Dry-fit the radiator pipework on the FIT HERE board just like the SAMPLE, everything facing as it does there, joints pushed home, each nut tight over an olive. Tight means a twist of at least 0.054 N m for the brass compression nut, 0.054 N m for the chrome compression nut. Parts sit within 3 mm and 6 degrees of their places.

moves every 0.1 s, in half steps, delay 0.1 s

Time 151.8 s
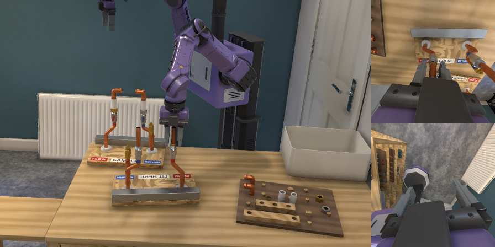C525 R409621786500600500452500588094e490576766 L498674583500600500400500504032e512595662

hold
L502492501
L502482501
L500460500
L500432500
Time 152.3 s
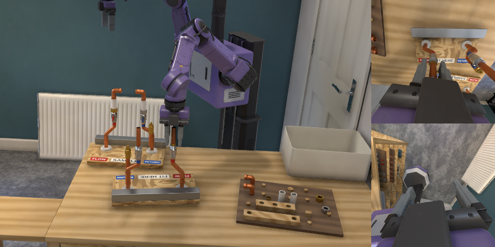C525 R409621786500600500452500588094e490576766 L498671583500600500400500504032e513594663

L500402500
L502378501e530466507
L517368500500496500500e535464506
L544368498500492500500e541462505
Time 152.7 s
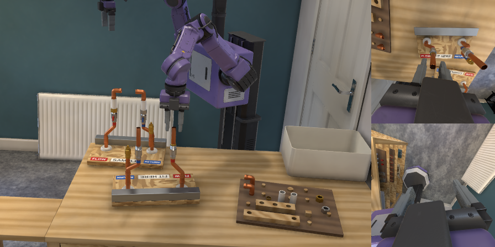C525 R409621786500600500452500588094e490575766 L499654583500600500400500503032e518589665

L581396495500486500500e546462504
L618438492500482500500e544466505
L642490493503478500500e535474503
L649532491503476500500e525484496
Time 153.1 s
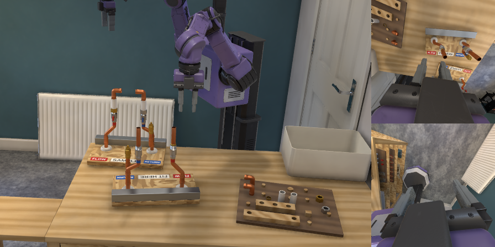C525 R409621786500600500452500588094e490575766 L512641583500600500400500496032e523584666

L645562493501476498500e517492487
L640580492500476500500e513500480
L634592494498474499500
L629600494498472499500
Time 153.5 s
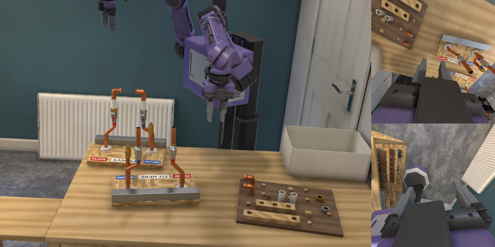C525 R409621786500600500452500588094e490575766 L535650581499600501402499482032e527582664

L622606493500472497500
L616614494500472497500
L612620493500474497500e514526428
L608624495498474499500e517532423
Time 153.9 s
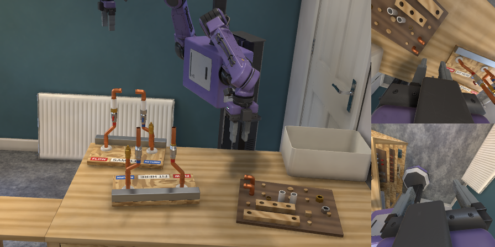C525 R409621786500600500452500588094e490575766 L557670580500600501406500465032e531584653

L604628495498476499500e523540415
L598632495498476499500e533544412
L592636496498478499500e539550410
L585636496498482499500e545556412
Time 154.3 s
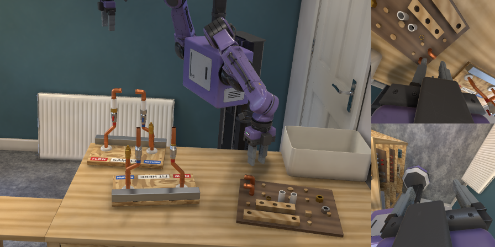C525 R409621786500600500452500588094e490575766 L572688580499600501411500454032e534589643

L572624496498486499500
L555598496
L536566499
L518534499
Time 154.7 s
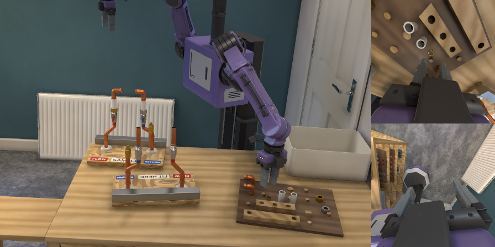C525 R409621785500600500452500588094e490575766 L583707579499600501415500448032e542598630

hold
hold
hold
hold
L500512500
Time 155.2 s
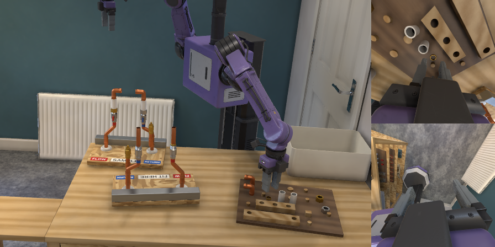C525 R409621786500600500452500588094e490575766 L584710579500600500415500448032e544600627

L501526498
L501542498
L501550498
L500546500
